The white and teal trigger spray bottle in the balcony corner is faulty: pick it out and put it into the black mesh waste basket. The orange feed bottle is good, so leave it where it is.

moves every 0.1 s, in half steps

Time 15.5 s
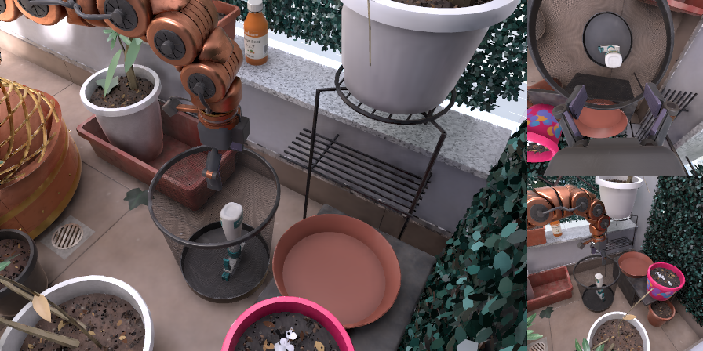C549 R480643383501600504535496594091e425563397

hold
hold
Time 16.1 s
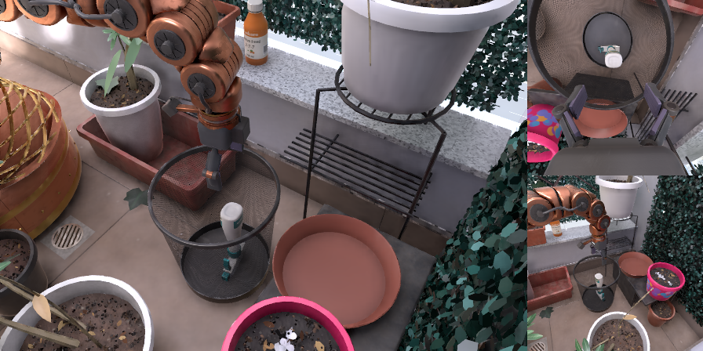C549 R480643383501600504535496594091e425563397

done
